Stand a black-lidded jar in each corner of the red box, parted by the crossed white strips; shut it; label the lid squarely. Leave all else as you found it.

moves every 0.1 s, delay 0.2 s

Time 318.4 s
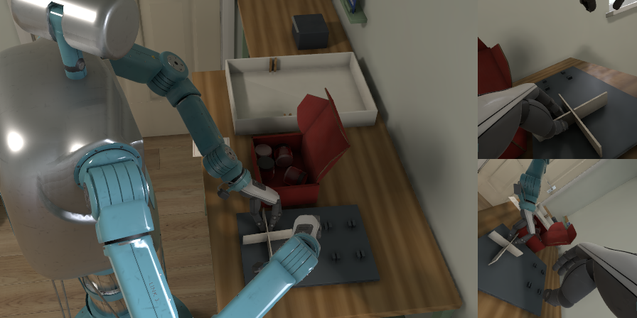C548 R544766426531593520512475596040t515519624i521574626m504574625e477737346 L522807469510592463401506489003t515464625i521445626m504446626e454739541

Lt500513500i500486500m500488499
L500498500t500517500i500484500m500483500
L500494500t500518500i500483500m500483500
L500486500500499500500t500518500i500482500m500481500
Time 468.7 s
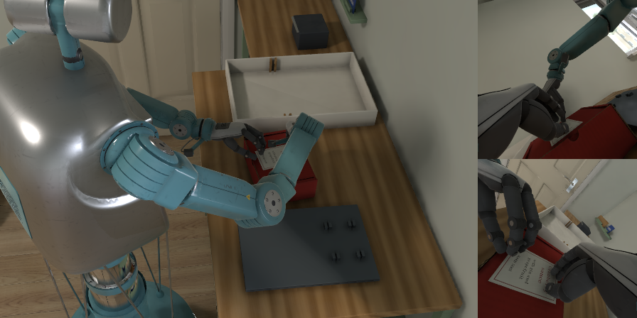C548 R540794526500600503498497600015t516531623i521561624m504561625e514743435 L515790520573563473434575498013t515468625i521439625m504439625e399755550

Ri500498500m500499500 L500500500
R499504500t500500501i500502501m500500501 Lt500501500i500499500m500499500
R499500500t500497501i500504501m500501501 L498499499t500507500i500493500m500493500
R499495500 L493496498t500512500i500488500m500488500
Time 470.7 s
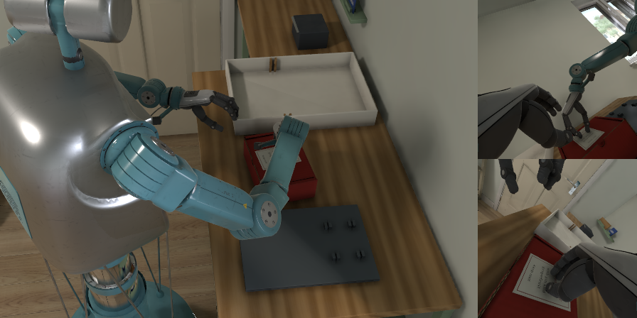C548 R531794524500600503498497600016t515531624i521562625m504562625e512746431 L494771531573563473434575498043t515482625i521424625m504424625e374748558

R499491499
R497486499
R492488498
R486493496
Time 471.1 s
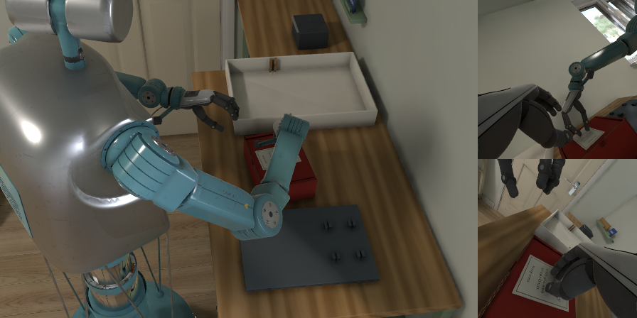C548 R531791523500600503498497600016t515531625i521562625m504562625e512746430 L494771531573563473434575498043t515482625i521424625m504424625e374749558

R481499495
R480503495
R486509496
R493514498
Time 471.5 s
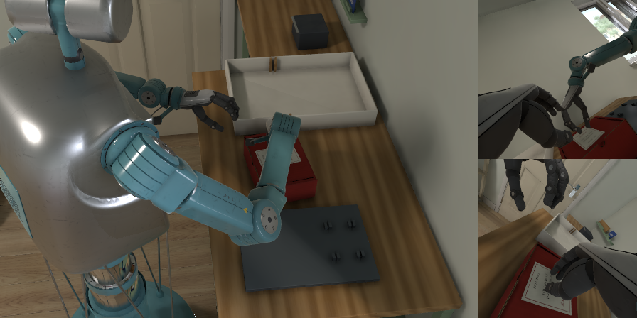C548 R523790521500600503498497600016t515531625i521562625m504562625e511748426 L494771531573563473434575498043t515482625i521424625m504424625e374749558

R498514499
R499512500
R500507500
R500507500t500500499
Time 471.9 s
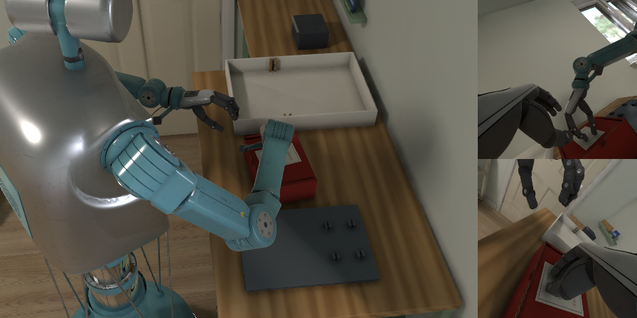C548 R522794521500600504498496600016t515531625i521562625m504562625e509750426 L494771531573563473434575498043t515482625i521424625m504424625e374749558

Rt500500499
hold
R500501500t500501500
R500495500
R500487499
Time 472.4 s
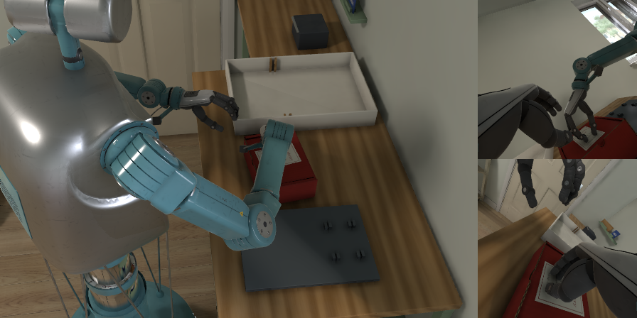C548 R522794521500600503498497600017t515531624i521562625m504562625e509750426 L494771531573563473434575498043t515482625i521424625m504424625e374749558

R500479497
R501477494
R502478491
R502485492
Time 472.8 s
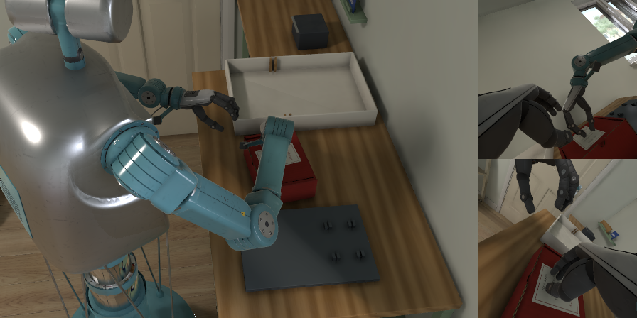C548 R522788520500600503498497600016t515531624i521562625m504562625e511748425 L494771531573563473434575498043t515482625i521424625m504424625e374749558

hold
hold
hold
R500496496t500495500i500505500m500505500
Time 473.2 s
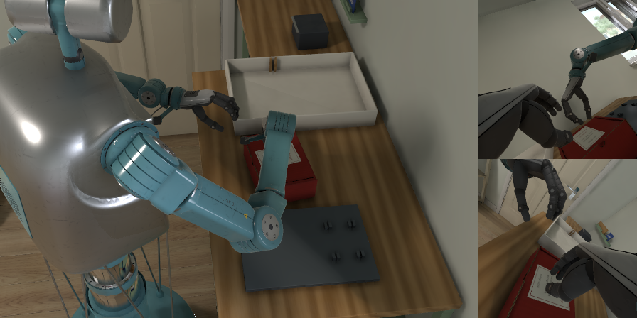C548 R523783518500600504498496600016t515531624i521562625m504562625e512748423 L494771531573563473434575498043t515482625i521424625m504424625e374749558

R502491491t500490500i500510500m500510500
R504484481502501500500t500487500i500513500m500513500
R507479472504503500500
R507477464507506500500
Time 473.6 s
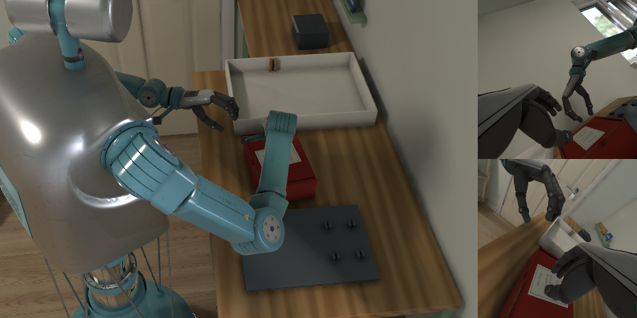C548 R524780514500600504498496600034t515523624i521571625m504572625e513747419 L494771531573563473434575498043t515482625i521424625m504424625e374749558

R508477459509508499500
R508478458511509499500
R507480460511509499500
R505485470509507500500
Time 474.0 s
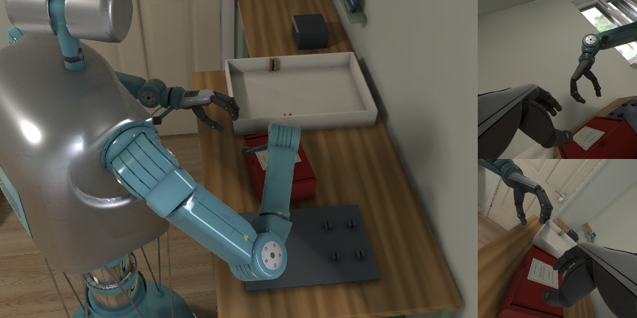C548 R527770499502599517508483598044t515518624i521576625m504576625e513745399 L494771531573563473434575498043t515482625i521424625m504424625e374748558

R503491481505504500500
R502496491502502500500
hold
hold
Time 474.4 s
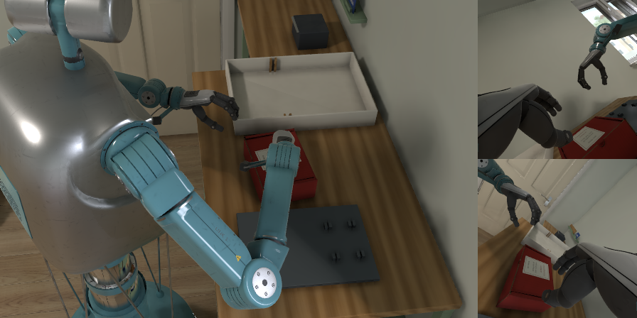C548 R529765490504597525515474595044t515518624i521576625m504576625e510742386 L494771531573563473434575498043t515482625i521424625m504424625e374748558

hold
hold
hold
hold
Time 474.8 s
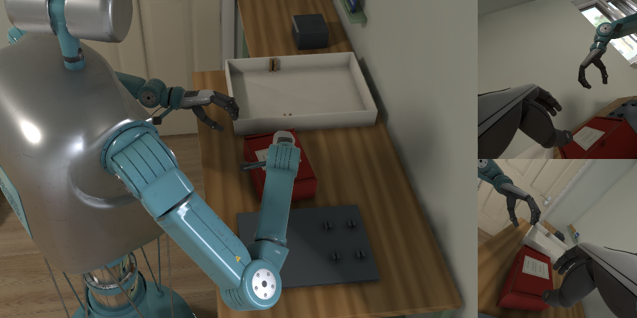C548 R529765490504597525515474595044t515518624i521576625m504576625e510742386 L494771531573563473434575498043t515482625i521424625m504424625e374749558

hold
hold
hold
hold
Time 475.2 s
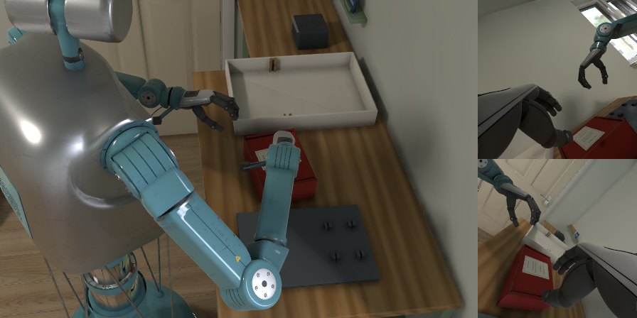C548 R529766490504597525515474595044t515518624i521576625m504576625e510742386 L494771531573563473434575498043t515482625i521424625m504424625e374749558

done
